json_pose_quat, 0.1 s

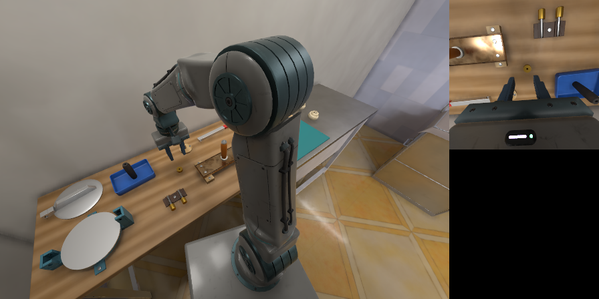R 443 182 107, -1 0 -100, -31 95 0, 40. Camera -1 127 580, 65 -20 -74, -29 -96 0
{"arm": {"position": [0.443, 0.182, 0.107], "rotation": [0.006, 0.156, -0.988, 0.001], "gripper": 0.040}}

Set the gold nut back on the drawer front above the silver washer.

{"arm": {"position": [0.443, 0.191, 0.065], "rotation": [0.004, 0.156, -0.988, 0.000]}}
